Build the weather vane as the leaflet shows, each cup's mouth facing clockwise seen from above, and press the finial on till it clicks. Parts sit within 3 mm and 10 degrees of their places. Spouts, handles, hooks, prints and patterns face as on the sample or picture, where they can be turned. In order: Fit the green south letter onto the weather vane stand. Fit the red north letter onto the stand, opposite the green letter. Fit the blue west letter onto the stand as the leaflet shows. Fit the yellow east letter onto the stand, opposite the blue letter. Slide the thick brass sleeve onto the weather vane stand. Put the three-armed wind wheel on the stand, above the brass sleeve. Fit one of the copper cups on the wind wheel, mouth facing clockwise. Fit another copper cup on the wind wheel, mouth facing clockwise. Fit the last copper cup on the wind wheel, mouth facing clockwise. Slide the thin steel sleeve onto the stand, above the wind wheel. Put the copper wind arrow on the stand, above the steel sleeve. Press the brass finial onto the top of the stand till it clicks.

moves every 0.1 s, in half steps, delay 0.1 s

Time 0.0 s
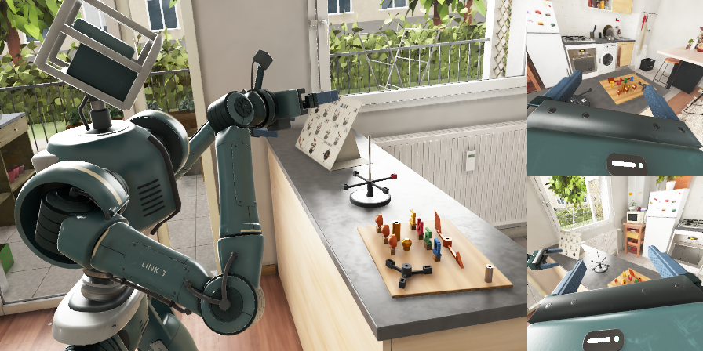C519 R520539475568506574573485434110e479598394 L511576580587506452452516414110e405620594

hold
R500494500 L500494500
R500480500e500480500 L500480500e501482501
R500464500e500464500 L500464500e500464500
R500456500e500456500 L500456500e499456499
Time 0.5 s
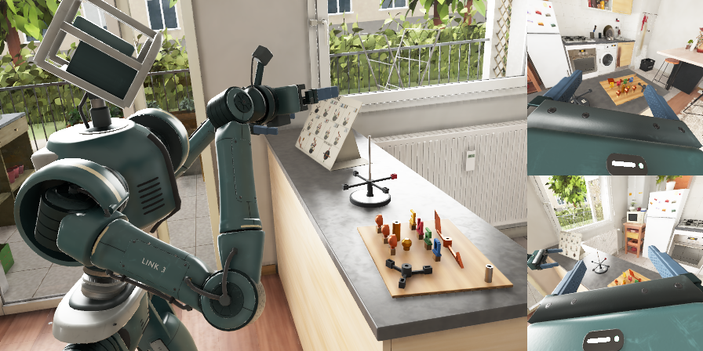C519 R520536475567506574573485434110e479596394 L511573580587506452452516414110e405618594

R500462500e497462500 L500462500e497460497
R500476500e499476499 L500476500e497472497
hold
L500500500
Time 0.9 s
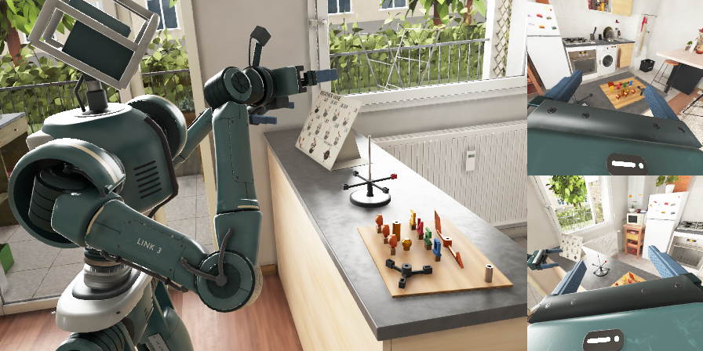C519 R520530475568506574573485434110e479588394 L511567580587506452452516414110e405610594

hold
hold
hold
B501501501
B502504502
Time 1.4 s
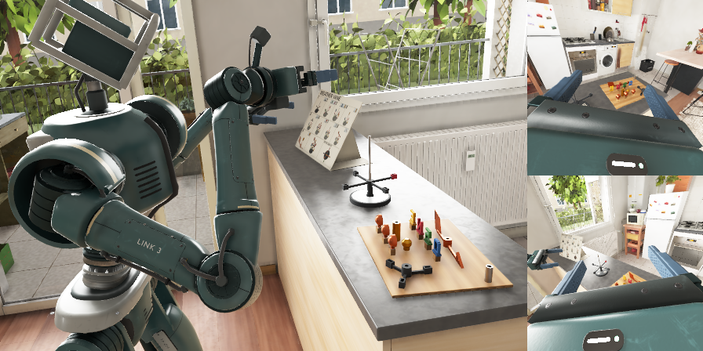C519 R520530475568506574573485434110e479588394 L511567580587506452452516414110e405610594

B503508503
B504512505
B506515507
B507518509
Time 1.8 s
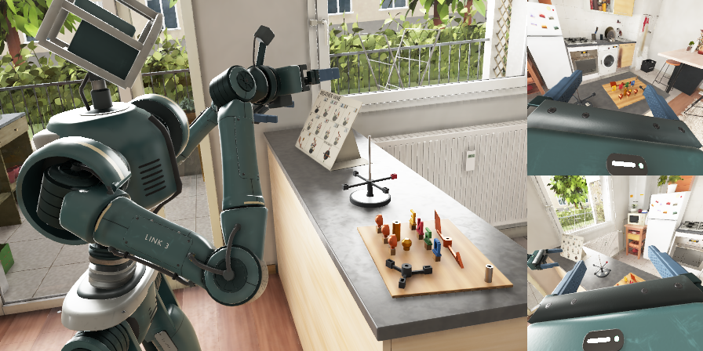C519 R522530480567506574574485435110e481588398 L512566585588506453453516413110e405610597

B509520510
B510523511
B511526512
B511529513
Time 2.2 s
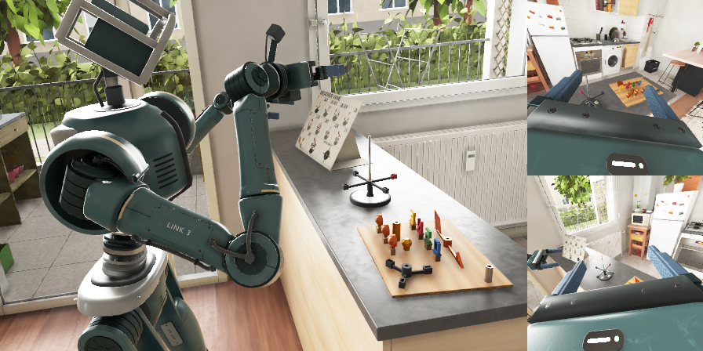C519 R527530492564506576576485437110e488588408 L513566597589506456455516412110e406610605

B512531514
B513533515
B514535516
B515537517
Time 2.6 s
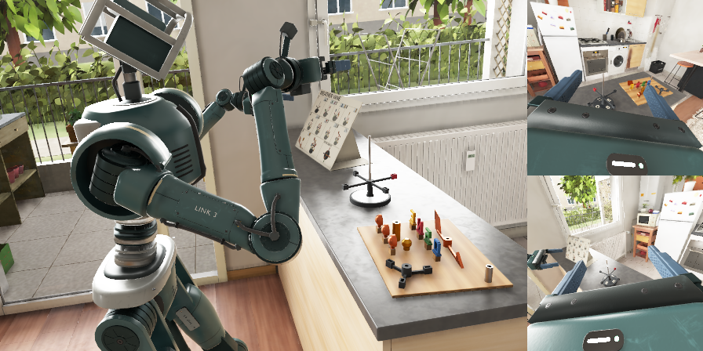C519 R532530508561506579578485440110e497588424 L514566612591506459459516410110e408610617

B515538518
B515539519
B516540519
B516541519
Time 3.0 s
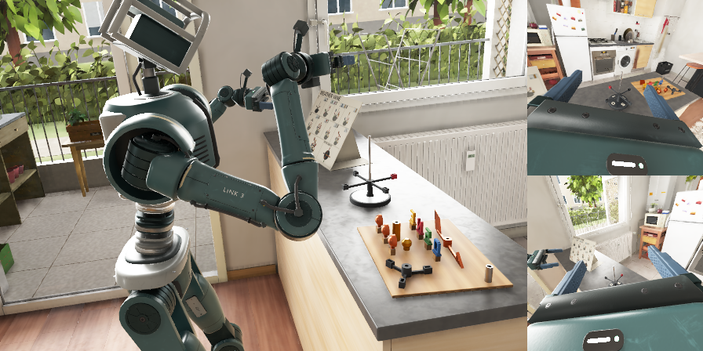C519 R538530530557506582581485444110e508588444 L515567633593506464463516408110e408610633

B516541518
B516540518
B516540519
B515539519
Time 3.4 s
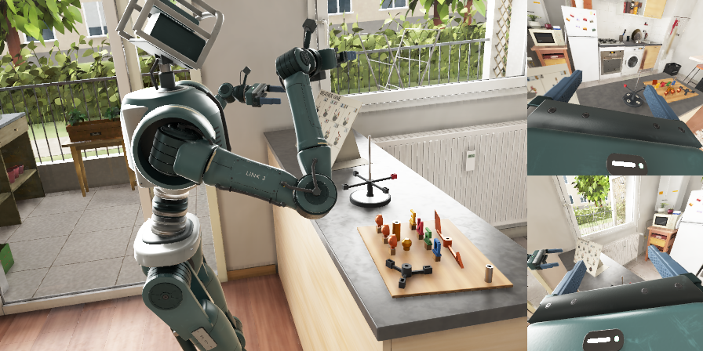C519 R544530557552506585585485449110e518588467 L515567658595506470469516406110e408610649

B515538518
B515537517
B514536516
B513534515
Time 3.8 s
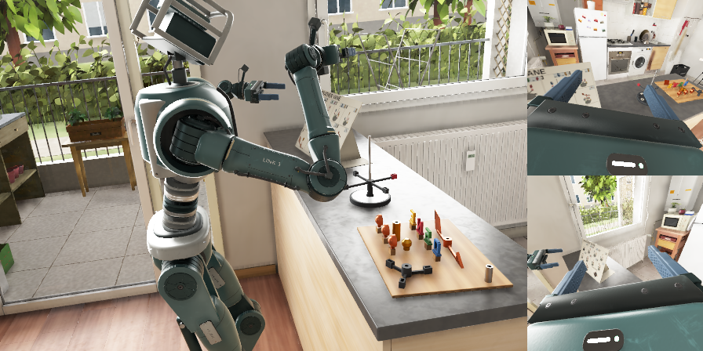C519 R547530577548506588587485453110e527588488 L513567677596506474474516405110e407610665

B513531515
B512529514
B511527513
B510524511
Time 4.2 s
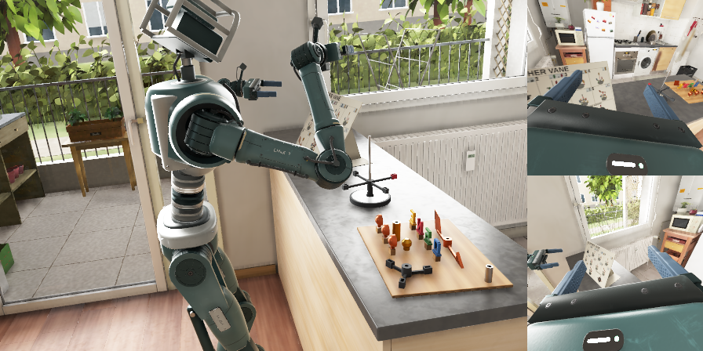C519 R550530598544506590589485458110e533588507 L511567696598506479478516404110e406610678

B508521510
B507518508
B506515507
B505512506
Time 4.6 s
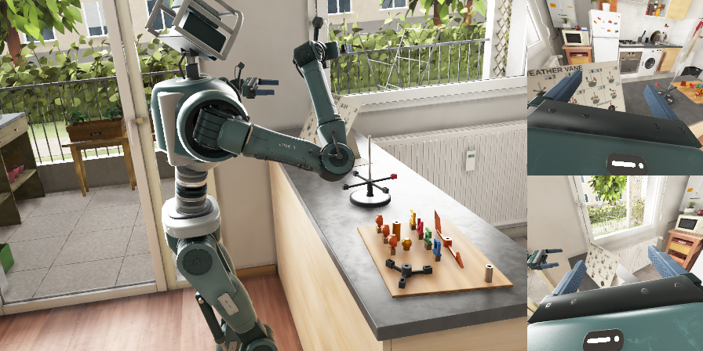C519 R551530611541506591590485460110e537588520 L509567708598506482481516403110e404610687

B504509504
B502505502
hold
hold
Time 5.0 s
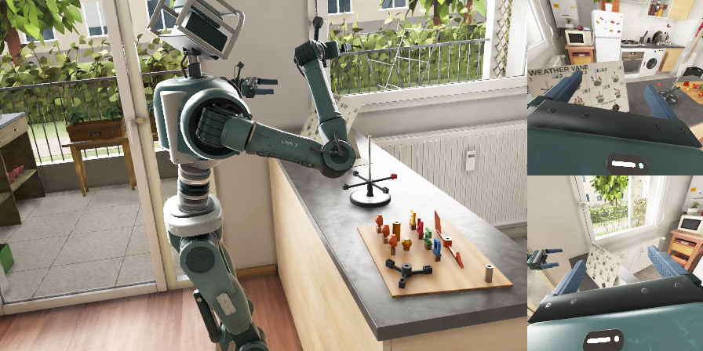C519 R551530616540506591591485461110e538588525 L509567712598506483482516403110e404610690

hold
hold
L499500501
L489492509497496503500
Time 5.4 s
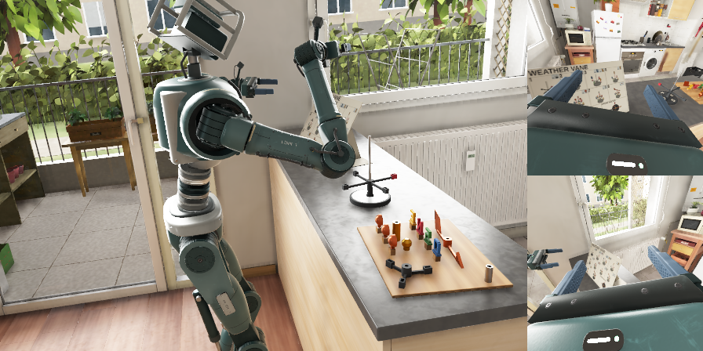C519 R551530615540506591591485461110e538588525 L509567711598506483482516403110e404610690

L477482519496490507500
L457476534495484512500
L440474548492478514500
L426476557489472517500
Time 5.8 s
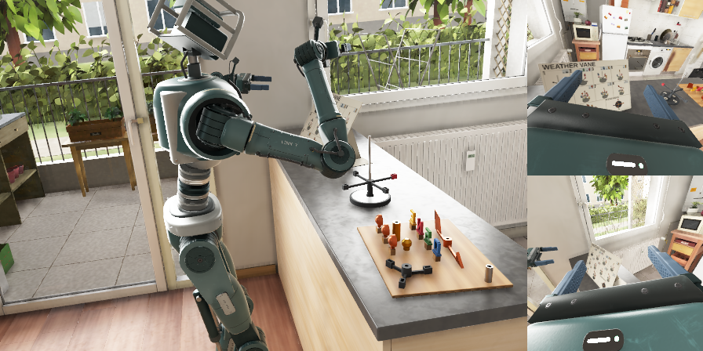C519 R551530615540506591591485461110e538588525 L502563717599512491490512401110e401607691

L422478561488470519500
L424484558488474516500
L433490552488478513500
L451496539490482510500
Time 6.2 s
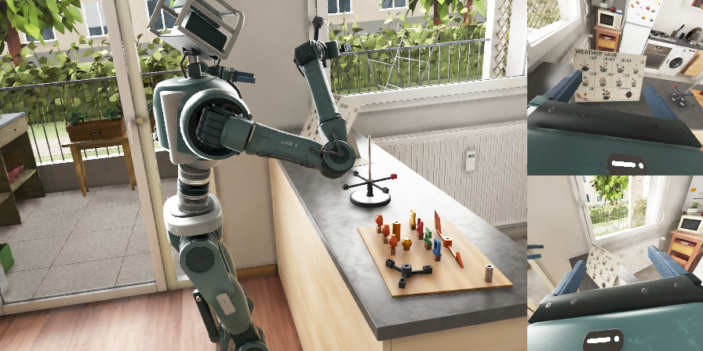C519 R551530615540506591591485461110e538588525 L488559728597523507506504400110e395602691

L468498525496488507500
L485500510
hold
hold
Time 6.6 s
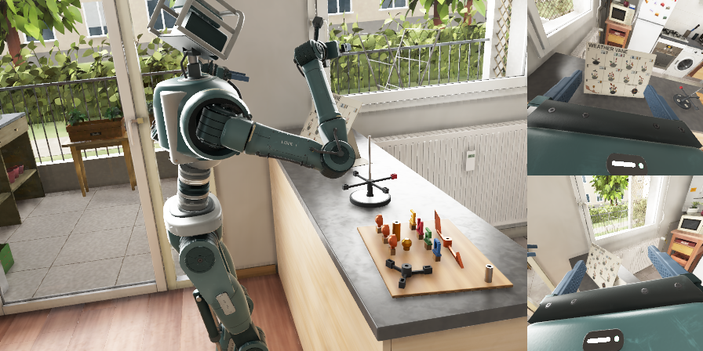C519 R551530615540506591591485461110e538588525 L480558734595528515515500401110e393600690

L500500500
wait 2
R503502497
R515510490497502503500
R539528473496508507500e491516481
R566548452492514512500e483530468
R586572427487516517500e476540453
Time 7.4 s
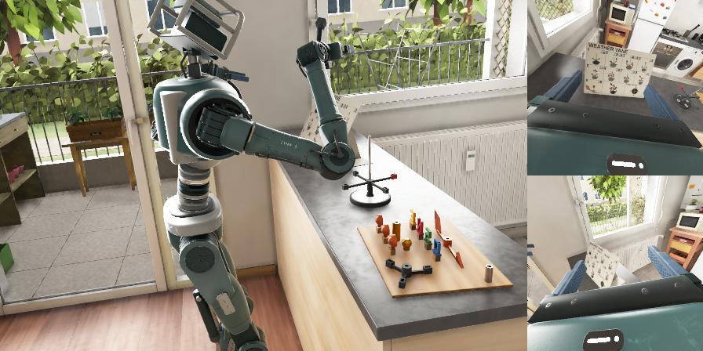C519 R555532613542508590590486459110e538590523 L480558734595528515515500401110e393600690

R597594404482518522500e467546439
R600616380480522525500e456550427
R594632361476522526500e446546420
R579642341473522529500e436540413
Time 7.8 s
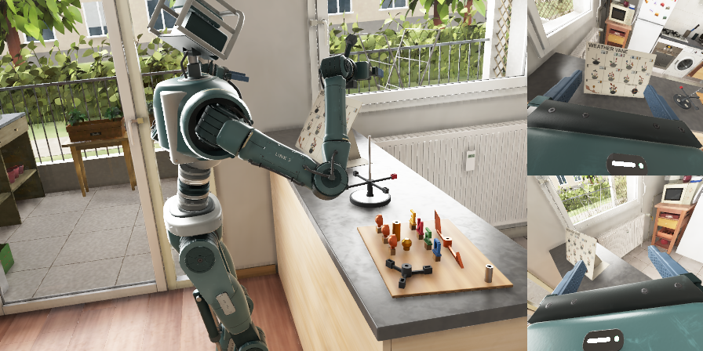C519 R574552593551526582585494448110e530600510 L480558734595528515515501401110e393600690

R558644325471520531500e429532409
R536640317471516531500e424520408
R513628316470512529500e422508411
R492610323471510525500e423494418
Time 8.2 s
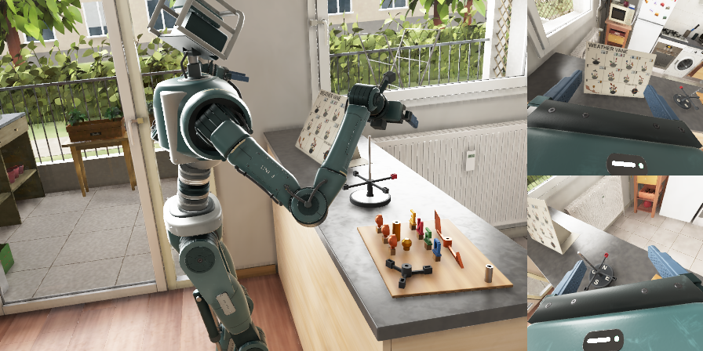C519 R587582557553553566578500438110e515607491 L480558734595528515515500401110e393600690

R475588335473506524500e428484425
R467566353477504522500
R466546375480502519500
R468530399482498513500
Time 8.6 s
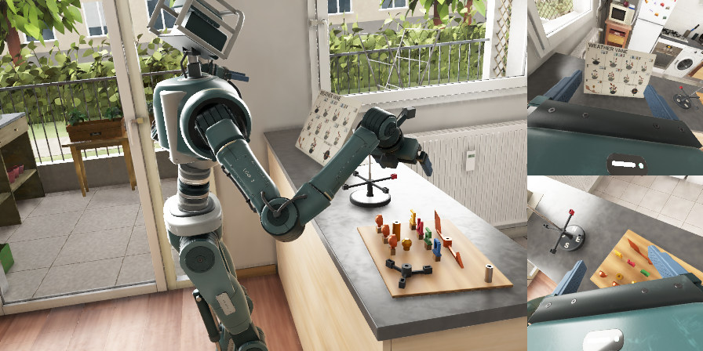C519 R583602522545573552575501434110e500604475 L480558734595528515515501401110e393600690

R472518425485498510500e468472464
R478510447490498507500e478476474
R488504469495498506500
R495502487497500503500
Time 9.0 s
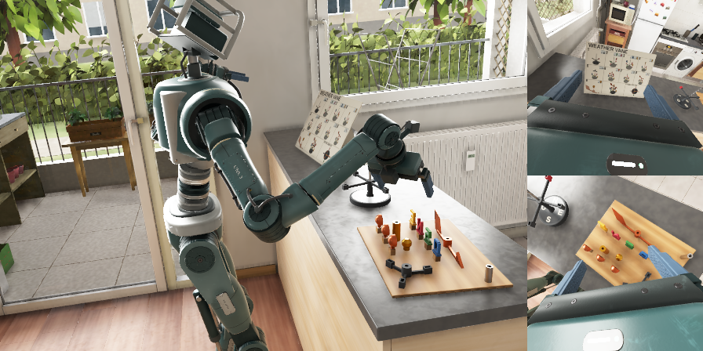C519 R578606505539581545576500434110e493599468 L480558734595528515515501401110e393600690

hold
hold
hold
R513506504500490500460
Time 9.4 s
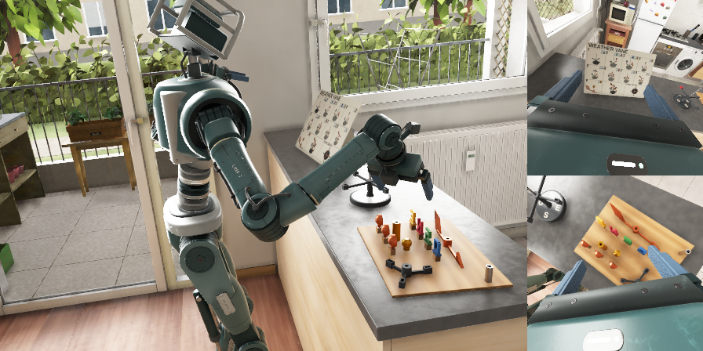C519 R577606503537582544576500435110e492598467 L480558734595528515515501401110e393600690

R523512508500478500460
R530518509497470500460
R530526509497466500460
R531530507497464500460
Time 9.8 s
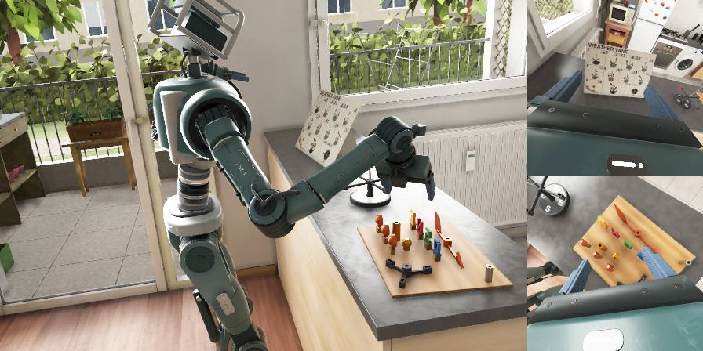C519 R580608504532582547582500443091e497596468 L480558734595528515515501401110e393600690

R530532509499464501460
R530532509499464501460
R529534507497464500462
R529534507496466499500
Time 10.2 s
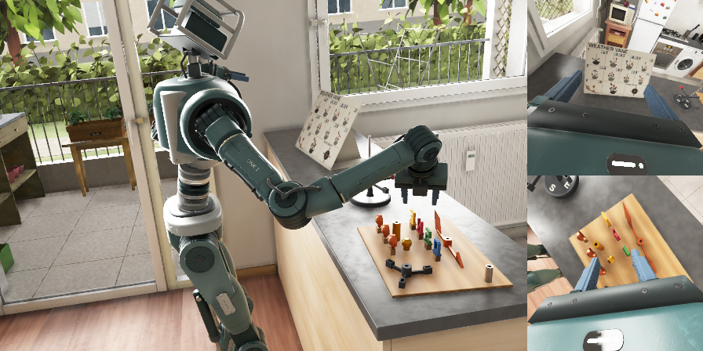C519 R587616506516583553595501470051e508595474 L480558734595528515515501401110e393600690

R527534506497466500500
R526536505499468499500
R521540503499472499500
R513536504499482499500
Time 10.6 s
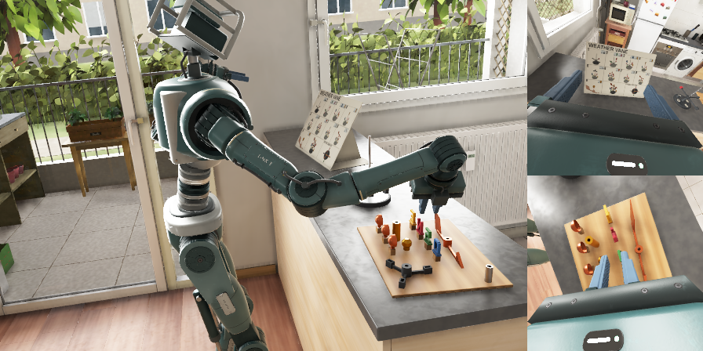C519 R593624507503584554600500494022e518593482 L480558734595528515515501401110e393600690

R504528501499492499500
R500516500
hold
R500500500500500500500
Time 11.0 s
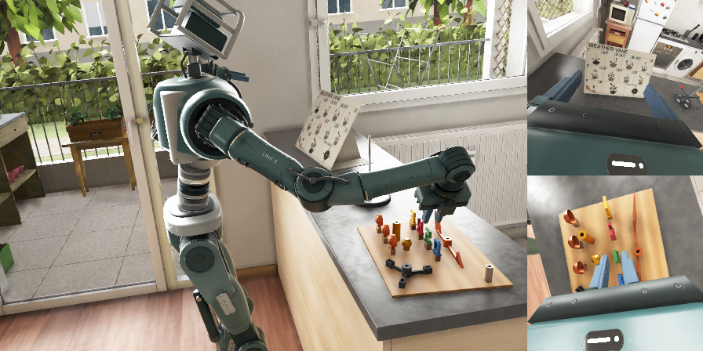C519 R594630507499585553600500503022e521592485 L480558734595528515515501401110e393600690

hold
hold
R500512503
R500526506
R497536509
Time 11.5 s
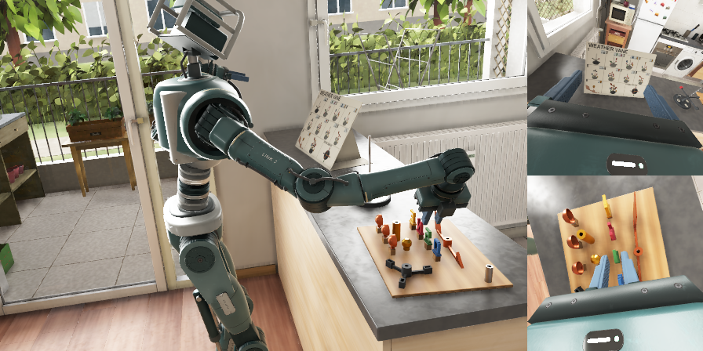C519 R594631508499585553600500503022e521593486 L480558734595528515515501401110e393600690

R497536509
R499534510
R500530508
R500528506
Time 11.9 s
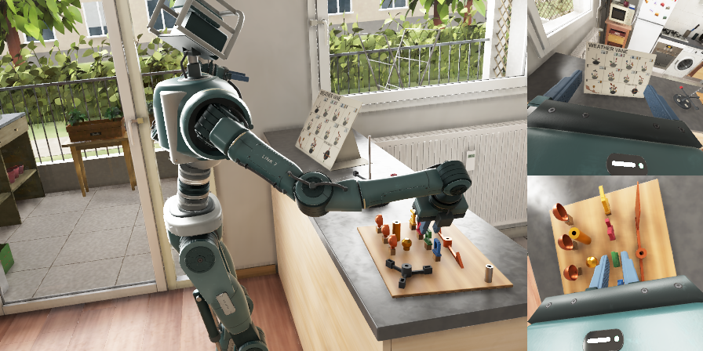C519 R594639510499585553600500503022e520595487 L480558734595528515515501401110e393600690

R500522503
R499512501
hold
hold
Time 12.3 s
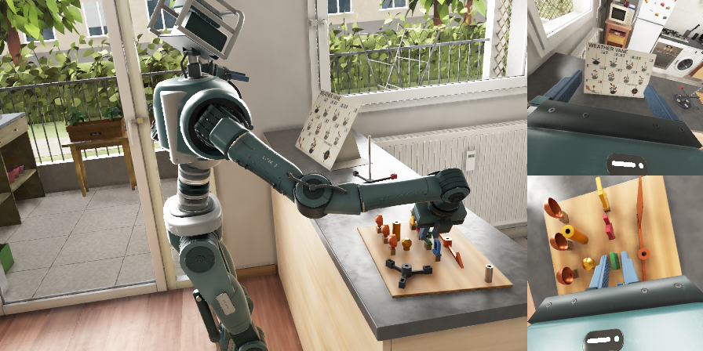C519 R594643510498585553600500503022e520597487 L480558734595528515515501401110e393600690

R500500500500500500478
hold
hold
hold
hold
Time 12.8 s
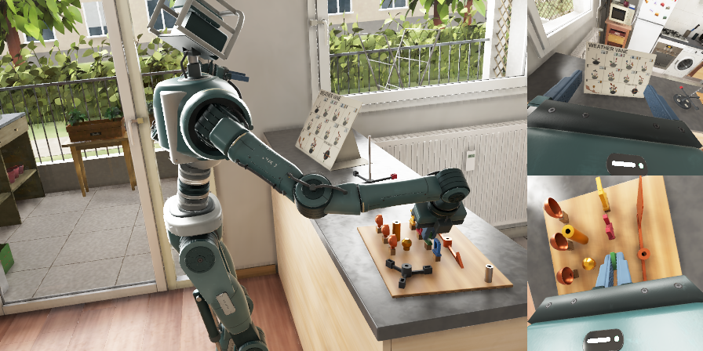C519 R594643510498585553600500503007e520597487 L480558734595528515515501401110e393600690

hold
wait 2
R501484501
R499468504500502500500
R491450519499510499500e482508484
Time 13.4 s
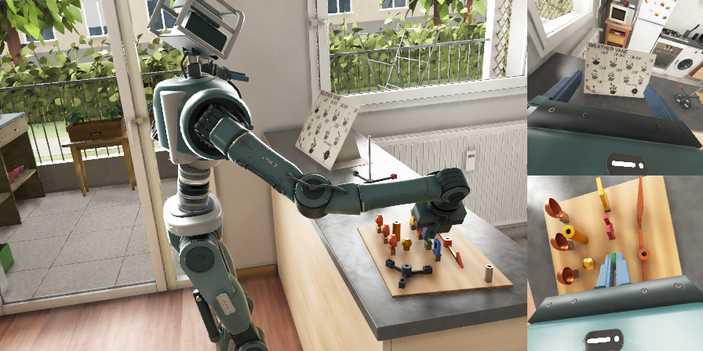C519 R594642510498585553600500503006e520597487 L480558734595528515515501401110e393600690

R479442538500520500500e465520476
R468440552500530500500e456522471
R461442562501536501500e455520472
R455450572501538501500e460520479
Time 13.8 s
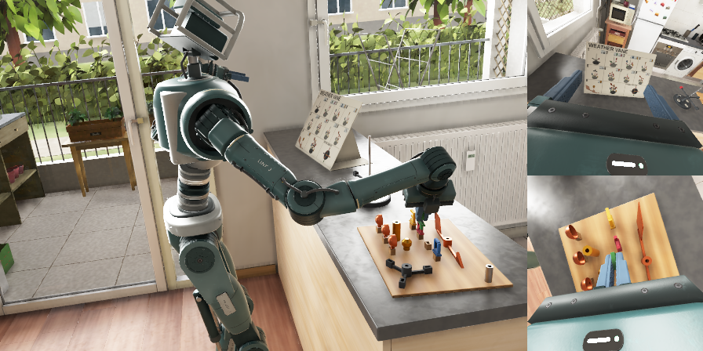C519 R590630517506585552599499489006e514599482 L480558734595528515515501401110e393600690

R453462577501540501500e466522487
R452474581501540501500e472524495
R452482584501538501500e480524504
R451486585500538500500e488524513
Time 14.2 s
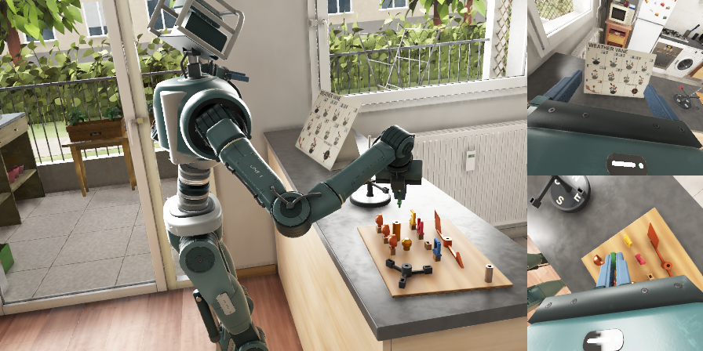C519 R580621533521585549592499462006e506604479 L480558734595528515515501401110e393600690

R448490585500540500500e495528523
R448492585500540500500e504530534
R448494585501540501500e514532546
R448494585501538501500e524532560
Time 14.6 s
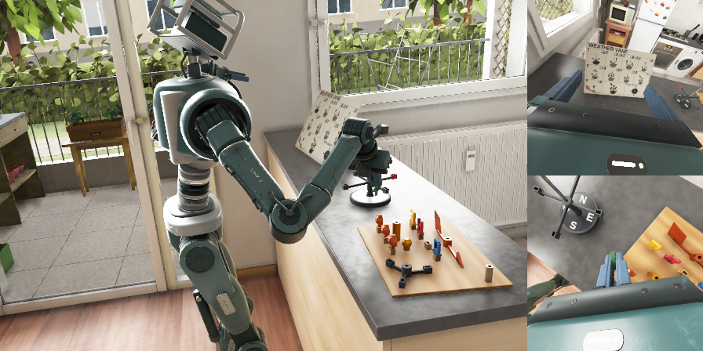C519 R569619551534585541578499437006e505610484 L480558734595528515515501401110e393600690

R447494584500538500500e533522561
R449494581500538500500e546498553
R452496578500538500500e556482552
R453498574501536501500e560476559
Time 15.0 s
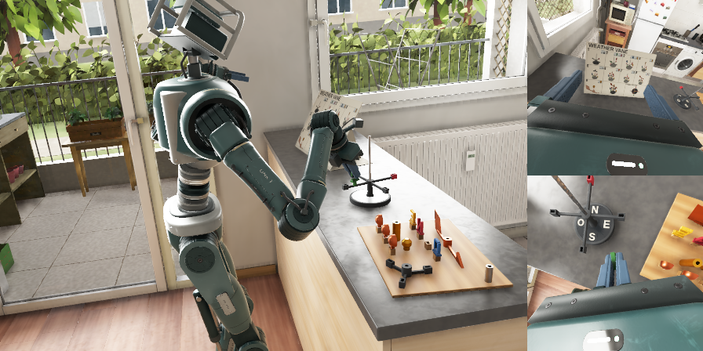C519 R558617570544585530558500418006e512614496 L480558734595528515515501401110e393600690

R457500570503532500500e558474564
R474508555500524500500e544476549
R491516536500514500500e527480530
R501522517501506501500e512486505
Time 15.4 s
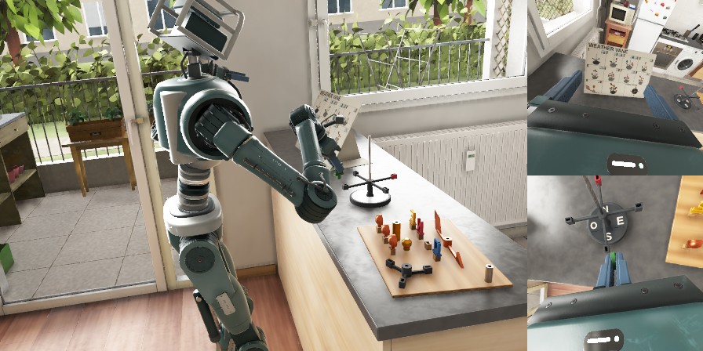C519 R550618584550584520538500407006e524608508 L480558734595528515515501401110e393600690

R503520506e504492493
R503512500e500496492
R501504499500500500500e500498497
hold
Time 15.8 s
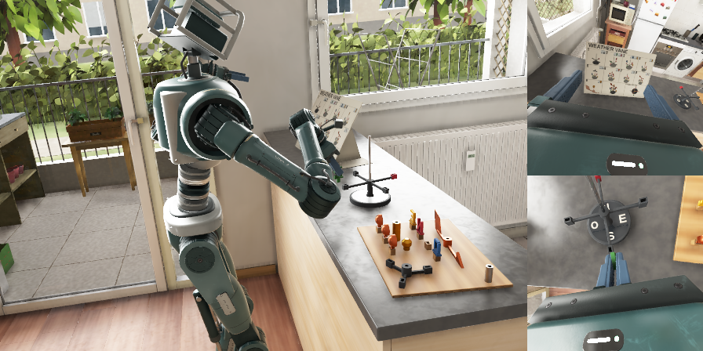C519 R550621586550585519535501406006e525606508 L480558734595528515515501401110e393600690

hold
hold
R510506510e509488503
R521510519e517476505
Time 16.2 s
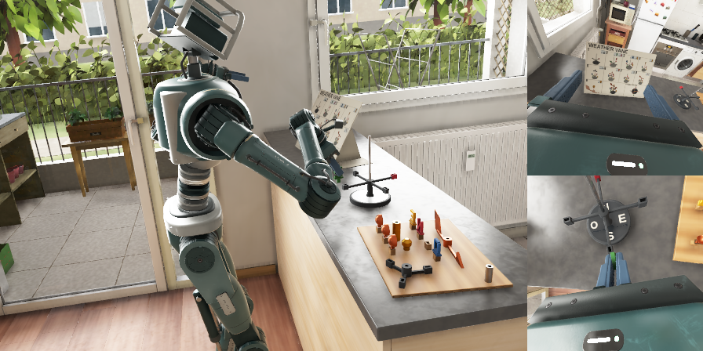C519 R550621586550585519535501406006e525606508 L480558734595528515515501401110e393600690

R523512522e521472506
R521510519500500500500e520472505
R516508515e516478504
R513506512e511482502
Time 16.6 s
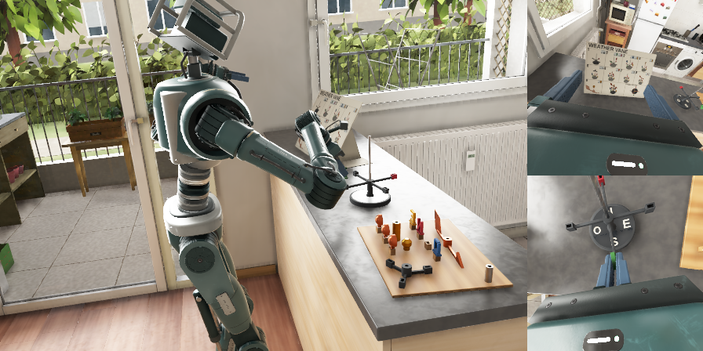C519 R555624591550585519535500406006e529601509 L480558734595528515515501401110e393600690

R507508507e507488501
R503508503e504490496
R500512500e501496496
R500512500
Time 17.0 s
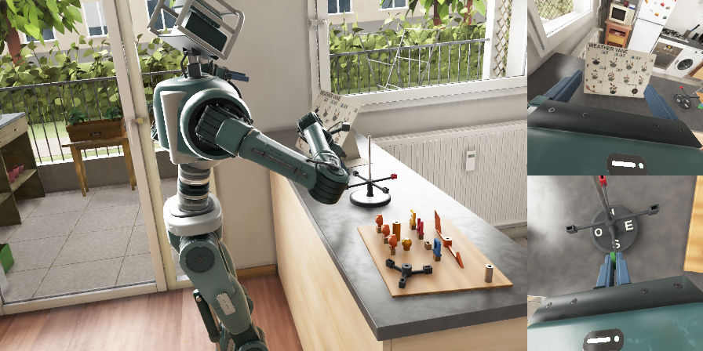C519 R556626592550585519535500406006e531598509 L480558734595528515515501401110e393600690

R500514500
R500514500
R500514500
R499512499
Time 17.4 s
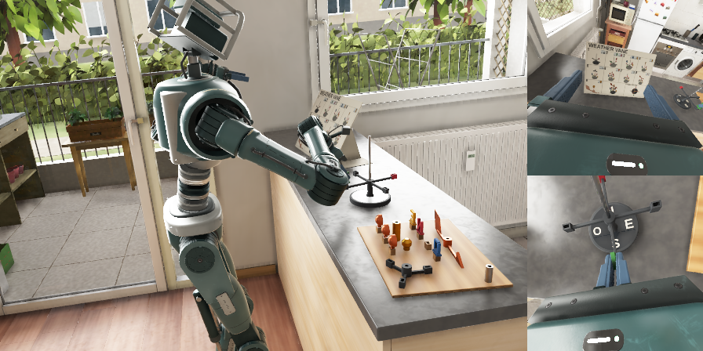C519 R556629592550585519535500406006e530599509 L480558734595528515515501401110e393600690

hold
hold
R500506500499500501516
hold
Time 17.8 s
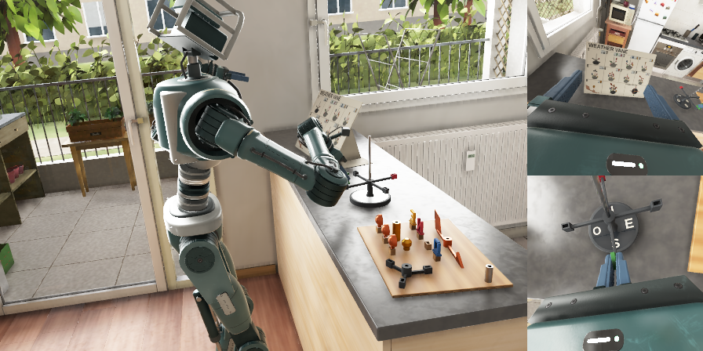C519 R556629592550584519535501406007e530599508 L480558734595528515515501401110e393600690

hold
hold
hold
hold
R494486497
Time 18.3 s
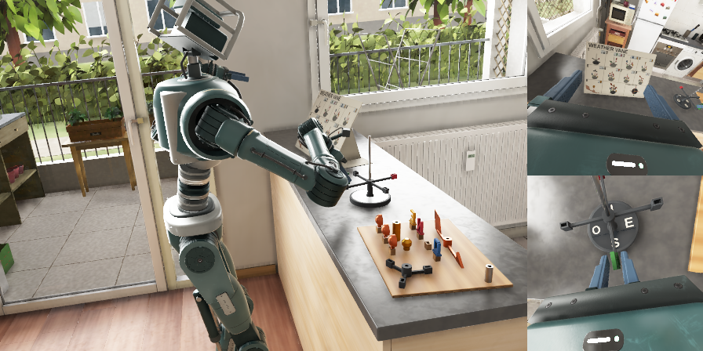C519 R556630592550585519535500406022e530599509 L480558734595528515515501401110e393600690

R486470495
R478450491500498500500e513474498
R478438491499492501500e522450493
R487432491497484506500e522444485
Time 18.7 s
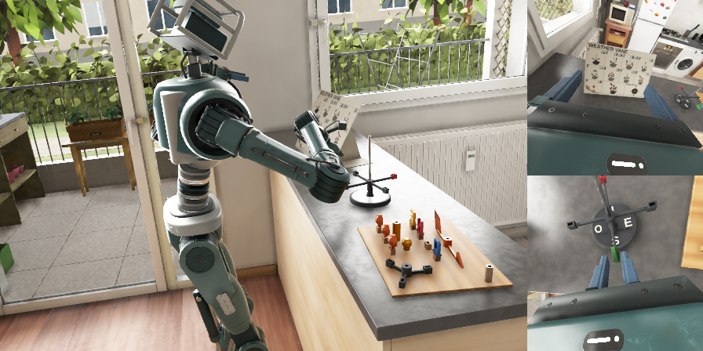C519 R553622591550585520536500407022e531597508 L480558734595528515515501401110e393600690

R499440486495476509500
R514460470495468509500
R527482454493466510500
R535498442495466512500
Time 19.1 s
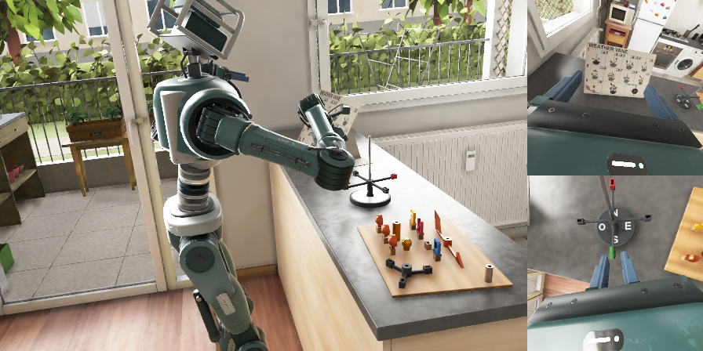C519 R553612587542587524551500414022e534587503 L480558734595528515515500401110e393600690

R540504436493466510500
R543510433492466509500
R543514430492466509500
R544516429492466509500
